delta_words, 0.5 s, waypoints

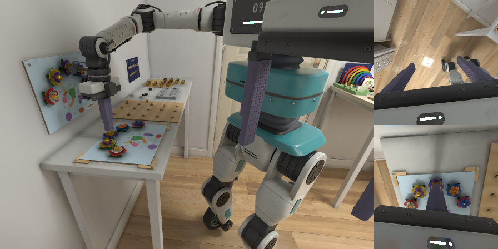R -269 301 569, -1 100 -1, 31 1 95, 0. L 130 135 174, 0 100 0, -54 0 84, 128. Base. Camera 352, 1 45 89, 100 -2 0

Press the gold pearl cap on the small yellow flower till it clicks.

R right 4 up 20 away 26 tipaway 0 open 22 L left 4 near 1 tipaway 0 B500500500
